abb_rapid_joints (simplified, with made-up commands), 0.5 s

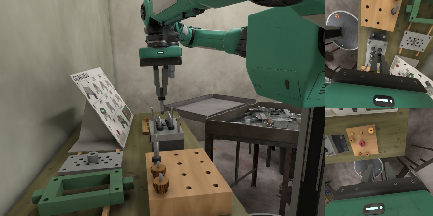R joints 108 67 -95 131 -77 94 -116, 420 -289 1048, 1 1 -100, 0 -100 -1, 36. L joints 102 26 -93 106 -79 89 -14, 520 48 1037, -1 0 -100, 100 -6 -1, 8. Torso joints 611. Camera 617 655 1141, -15 -96 -24, -99 17 -4
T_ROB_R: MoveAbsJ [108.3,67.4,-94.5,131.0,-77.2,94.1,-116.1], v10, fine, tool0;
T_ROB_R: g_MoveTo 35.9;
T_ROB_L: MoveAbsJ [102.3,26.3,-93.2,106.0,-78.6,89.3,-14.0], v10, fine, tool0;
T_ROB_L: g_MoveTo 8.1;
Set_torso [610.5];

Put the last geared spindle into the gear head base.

T_ROB_R: MoveAbsJ [108.2,67.2,-94.6,131.0,-77.2,94.1,-116.0], v10, fine, tool0;
T_ROB_L: MoveAbsJ [101.2,14.6,-94.2,98.5,-79.5,86.9,-10.2], v200, fine, tool0;
T_ROB_L: g_MoveTo 0.1;
